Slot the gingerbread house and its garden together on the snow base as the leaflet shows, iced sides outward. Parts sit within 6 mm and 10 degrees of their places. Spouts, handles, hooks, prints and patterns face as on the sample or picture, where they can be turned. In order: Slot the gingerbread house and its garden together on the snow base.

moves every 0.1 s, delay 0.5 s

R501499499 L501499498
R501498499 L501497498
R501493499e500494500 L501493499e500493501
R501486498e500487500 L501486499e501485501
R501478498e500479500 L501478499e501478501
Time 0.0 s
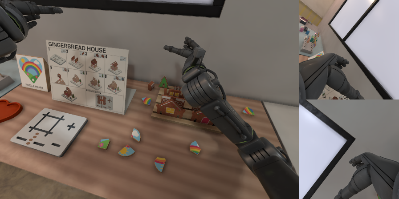C547 R525546355438488578578501562081t513490603i518589604m503590605r489590602l476588586e585599282 L432520349543511590590500457080t513510603i518411604m503411605r489410602l476412586e378530255

R501472498e499474501 L501471498e501473500
R501467498e499471503 L501467498e501470500
R501469499e499472502 L501469498e501470500
R501471499e500473501 L501472498e501472501
R501474499e500474500 L501473499e500473501
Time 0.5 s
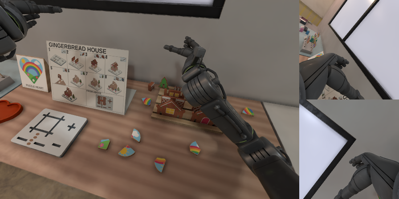C547 R525545356438489578578501562081t513490603i518589604m503590605r489590602l476588586e584599282 L432520349543511590590500457080t513510603i518411604m503411605r489410602l476412586e378530255

R501473499e500474500 L501473499e500473501
R501473498e500474500 L501473499e501473501
R501473498e500474500 L501473498e501473501
R501473498e500474500 L501473498e500473501
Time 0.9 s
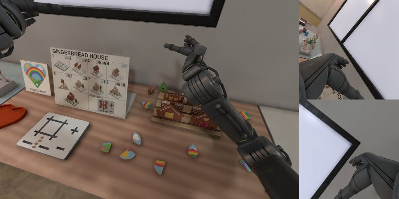C547 R524544355438489578578501562081t513490603i518589604m503590605r489590602l476588586e584598283 L432518349543511590590500457080t513510603i518411604m503411605r489410602l476412586e378529255

R502473499e500473500 L501472498e500472501
R502473499e500473500 L501472498e500472501
R501474499e501474499 L501474498e500473501
R501473498e500473500 L501473498e500472501
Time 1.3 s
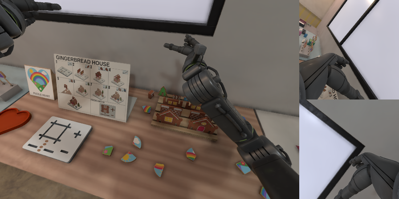C547 R524544355438489578578501562081t513490603i518589604m503590605r489590602l476588586e584598283 L432518349543511590590500457080t513510603i518411604m503411605r489410602l476412586e378529255

R501474498e500474499 L501475499e500473501
R501478498e501476497 L502478499e500475501
R501486499e501483497 L502485498e500482501
R501493499
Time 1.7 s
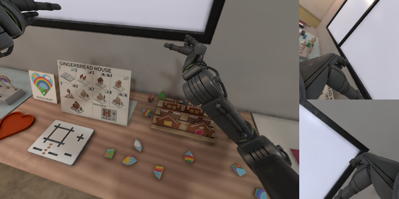C547 R525544355438489578578501562081t513490603i518589604m503590605r489590602l476588586e584598283 L432518349543511590590500457080t513510603i518411604m503411605r489410602l476412586e378529255

hold
L501498499
hold
hold
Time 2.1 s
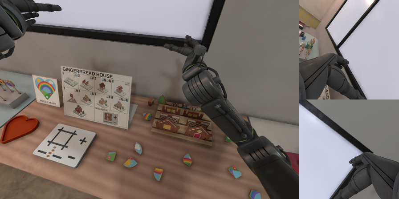C547 R525545355438489578578501562081t513490603i518589604m503590605r489590602l476588586e584599282 L432519349543511590590500457080t513510603i518411604m503411605r489410602l476412586e378530255

hold
B500499498
B499497490
B497494477
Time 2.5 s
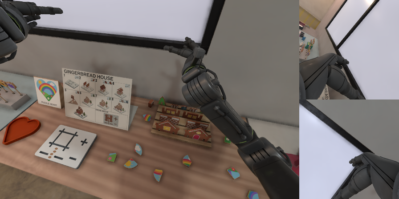C547 R524546356438489578578501562081t513490603i518589604m503590605r489590602l476588586e585599282 L432520349543511590590500457080t513510603i518411604m503411605r489410602l476412586e378530255

B494491463
B492487450
B491484440
B490482431
B488481426
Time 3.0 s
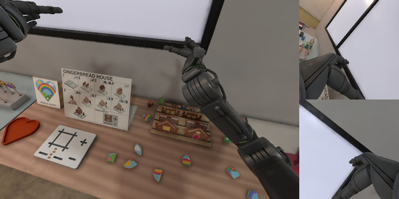C547 R525546355438489578578500562081t513490603i518589604m503590605r489590602l476588586e585599282 L432520349543511590590500457080t513510603i518411604m503411605r489410602l476412586e379530255

B487481423
B488481423
B489481425
B489482430
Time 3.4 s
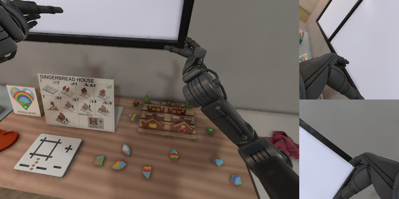C547 R525546355438489578578501562081t513490603i518589604m503590605r489590602l476588586e586599281 L433520349543511590590500457080t513510603i518411604m503411605r489410602l476412586e379530255

B490484438
B492487448
B494490460
B496493473
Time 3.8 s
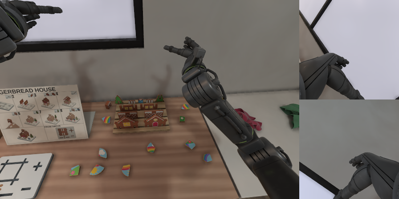C547 R524546355438489578578501562081t513490603i518589604m503590605r489590602l476588586e584599282 L432520349543511590590500457080t513510603i518411604m503411605r489410602l476412586e378530255

B498496487
hold
hold
hold
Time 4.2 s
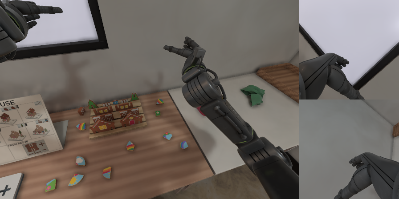C547 R524546355438488578578501562081t513490603i518589604m503590605r489590602l476588586e584599282 L432520349543511590590500457080t513510603i518411604m503411605r489410602l476412586e377530255

hold
hold
hold
L501501499499500499500
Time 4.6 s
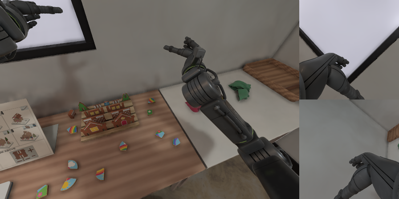C547 R524546356438489578578501562081t513490603i518589604m503590605r489590602l476588586e584599282 L432520349543511590590500457080t513510603i518411604m503411605r489410602l476412586e377530255

L500506500497502495500
L499515501494505489500
L499524502490508480500
L501532502486512471500
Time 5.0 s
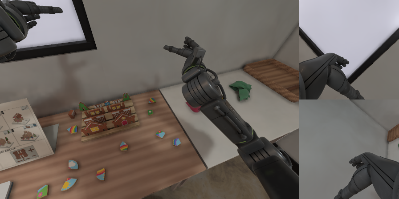C547 R524546355438489578578501562081t513490603i518589604m503590605r489590602l476588586e585599282 L432520349543511590590500457080t513510603i518411604m503411605r489410602l476412586e378530255

L506536500483515461500
L511537498482518451500
L516532495482520440500
Re501500500 L518521493483521429500e496554491
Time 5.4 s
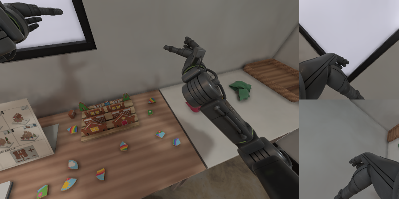C547 R524546355438489578578501562081t513490603i518589604m503590605r489590602l476588586e584599282 L432522350545511588589494455080t513510603i518411604m503411605r489410602l476412586e377532255

L516507493485521419500e500561493
L508492496487519410500e506566498
L492484502488515402500e512571500
L472483510487511396500e519573503
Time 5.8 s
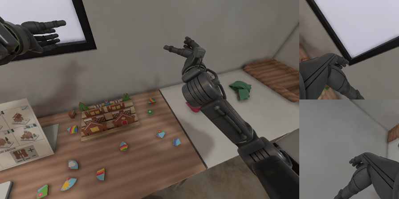C547 R524546355438489578578501562081t513490603i518589604m503590605r489590602l476588586e585599282 L434534350562504578569451447080t513510603i518411604m503410605r489410602l476412586e374543253

L453495519485507393500e527574506
L441517528481503392500
L440547537476500394500e542570513
L452576542470499397500e547565516
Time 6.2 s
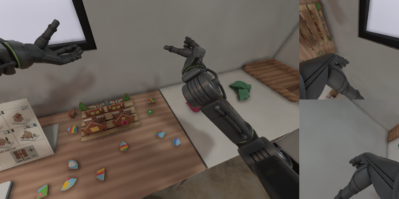C547 R524545355438489578578501562081t513490603i518589604m503590605r489590602l476588586e585599282 L439537348562457565489412453080t513510603i518411604m503410605r489410602l476412586e374563250

L474601542465499403500e552558518
L500616538461500409500e554550518
L526620529458502416500e556543518
L546614517458503422500e556536517
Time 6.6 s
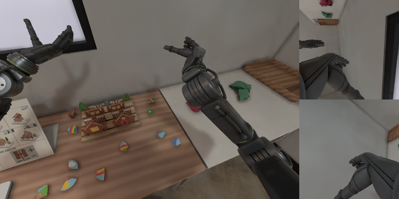C547 R525546356438489578578501562081t513490603i518589604m503590605r489590602l476588586e585599282 L424533354490433573407480469080t513510603i518411604m503410605r489410602l476412586e381587251

L559600505459503430500e555530515
L560581496463502439500e551523513
L553560491469501450500e544517510
L542542489476501462500e535512508
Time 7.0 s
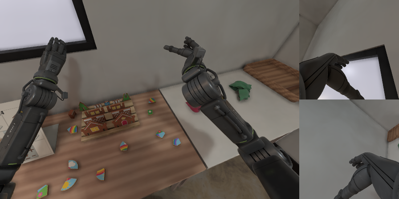C547 R525546355438489578578501562081t513490603i518589604m503590605r489590602l476588586e585599282 L409566369449509585440568457080t513510603i518411604m503410605r489410602l476412586e398608256

L529526491483501474500e524507506
L517513494490501485500
L507505496495500493500
hold
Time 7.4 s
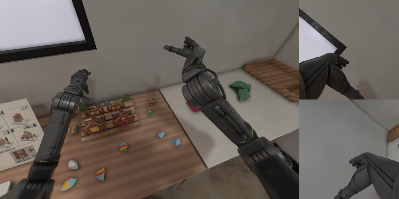C547 R524546355438489578578501562081t513490603i518589604m503590605r489590602l476588586e584599282 L427604373491576564501565424080t513510603i518411604m503410605r489410602l476412586e417619261

hold
L500499499
hold
hold
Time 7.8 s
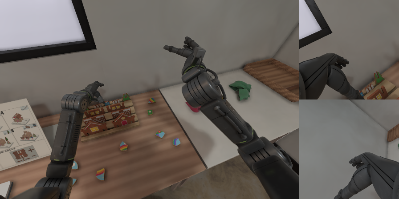C547 R524546355438489578578501562081t513490603i518589604m503590605r489590602l476588586e584599282 L440617369522587545520541411080t513510603i518411604m503410605r489410602l476412586e426623262

hold
L500498498
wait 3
L501498499t500496501i500504501m500504500r500505500l500503502
L501498500t500490501i500510501m500510500r500510500l500507504
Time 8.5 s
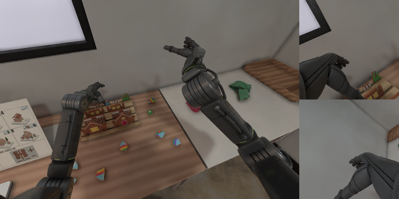C547 R524546355438489578578501562081t513490603i518589604m503590605r489590602l476588586e584599282 L440617369524587543521539410080t513510603i518411604m503410605r489410602l476412586e427623263

L502498502499500500500t500489501i500513501m500512500r500512500l500509504
L503500505498501499500t500488500i500512500m500512500r500512500l501510504
L506505509496501499500t500489500i500511500m500512500r500512500l501509502
L507511513495501499500t500489500i500511500m500512500r500512500l500509501
L509519517493501499500t500497500i500501500m500501500r500505500
L510524519492501498500t500492500i500502500m500501500r500505500l500506500
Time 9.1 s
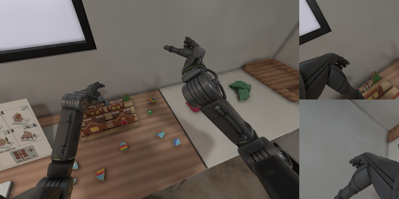C547 R524546355438489578578501562081t513490603i518589604m503590605r489590602l476588586e584599282 L440617369524587543521539410077t513506604i518416605m503415605r490415602l476415588e427623263

L510528520492501498500t500497500i500503500m500504500
L510530519492502498500t500496500m500505500
L509531518491502498500t500499500i500501500m500501500
L509531518491502498500t500493499i500504499m500501499
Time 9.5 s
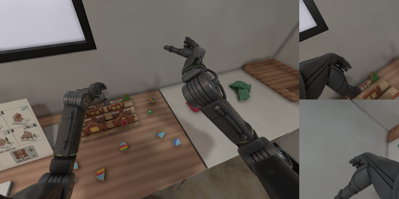C547 R524546355438489578578501562081t513490603i518589604m503590605r489590602l476588586e584599282 L442618372525588539520535409047t513491605i518432606m503431605r490431602l477428591e428622266

L508531517491501498500t500499500i500501500m500502500
L507531516492501499500m500502500
L506529513493501499500i500499500
L504527510494501499500
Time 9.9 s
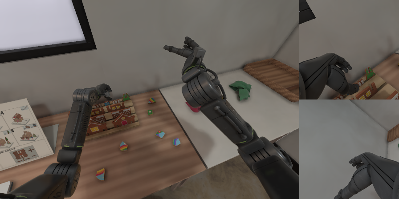C547 R524546355438489578578501562081t513490603i518589604m503590605r489590602l476588586e584599282 L445628379528591530520525405038t513486605i518435606m503435605r490436602l477434591e430619273

L502523506495501499500
L500519504496501499500
L499513501
L499508500
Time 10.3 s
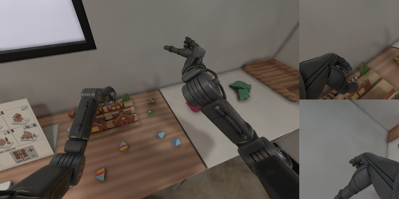C547 R524546355438489578578501562081t513490603i518589604m503590605r489590602l476588586e584599282 L448639385530593519518514403034t513484605i518437606m503436605r490436602l477434591e433616280

hold
hold
hold
hold
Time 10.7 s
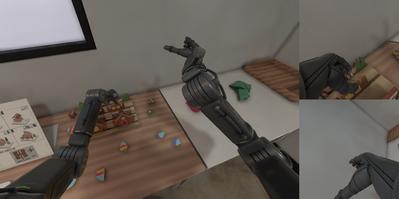C547 R524546355438489578578501562081t513490603i518589604m503590605r489590602l476588586e584599282 L449648388532594512517507402035t513484605i518437605m503436605r490436602l477434591e435613284

L499502498t500495500i500505500m500505500r500505500l500506500
L498505498499500500500
L496511497t500495500i500505500m500505500r500505500l500505500
L495515496t500495500i500505500m500505500r500505500l500505500
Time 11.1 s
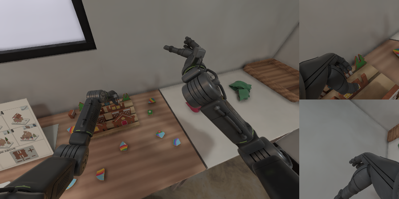C547 R524546355438489578578501562081t513490603i518589604m503590605r489590602l476588586e584599282 L449650388532594512516506402035t513484605i518436605m503436605r490436602l477434591e435613285

L494518496t500495500i500505500m500505500r500505500l500505500
L494517496t500495500i500505500m500505500r500505500l500505500
L495513497t500496500i500505500m500505500r500505500l500505500
L497508497t500495500i500505500m500505500r500505500l500505500
Lt500495500i500505500m500505500r500505500l500504500
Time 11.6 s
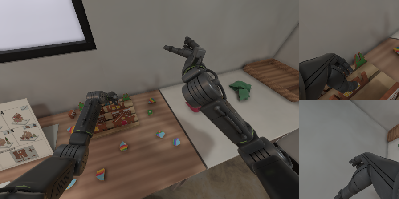C547 R524546355438489578578501562081t513490603i518589604m503590605r489590602l476588586e584599282 L448653388532594511516506402025t513479605i518442605m503442605r490442602l477440592e435612285

Lt500495500i500505500m500505500r500505500l500505500
Lt500495500i500505500m500505500r500506500l500505500
Lt499500500i500501500m500505500r500506500l500505500
Lt500496499i500503499m500501500r500506500l500505500
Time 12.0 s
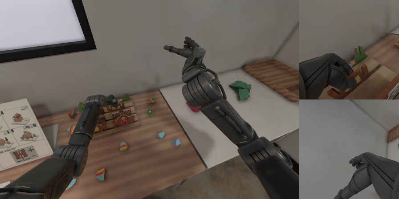C547 R524546355438489578578501562081t513490603i518589604m503590605r489590602l476588586e584599282 L446659387532594511516505402012t513473605i518448605m503448605r490448602l477447592e435613284

Lt500490497i500505498m500501499
Lt501484494i500507497m500501498r500502499
Lt501483494i499508497m500503498r501503498
L500498499
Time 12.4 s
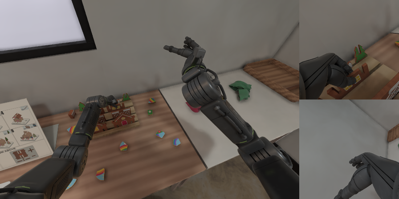C547 R524546355438489578578501562081t513490603i518589604m503590605r489590602l476588586e584599282 L446659387532594511516506402005t513470605i518452606m503454606r489455603l477453592e435613284

L500496499
L500491499
L501487499
L501484498
